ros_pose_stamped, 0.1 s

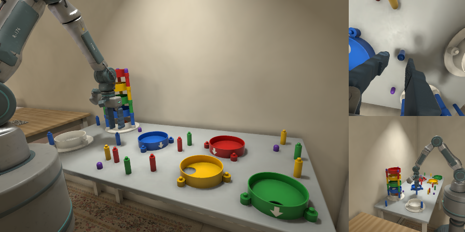R 499 19 100, 0 0 -100, 0 100 0, 42. Base. Camera -180 -664 397, 86 43 -28, 43 -90 -6
pose: {position: {x: 0.4993, y: 0.0193, z: 0.0998}, orientation: {x: -0.002, y: -1.000, z: -0.002, w: 0.001}}
gripper: {position: 0.0422}
base: {forward: 0.0000, left: 0.0000, turn_left: 0.000}

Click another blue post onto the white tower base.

pose: {position: {x: 0.5001, y: 0.0207, z: 0.0803}, orientation: {x: -0.002, y: -1.000, z: 0.003, w: -0.002}}
base: {forward: 0.0000, left: 0.0002, turn_left: 0.000}
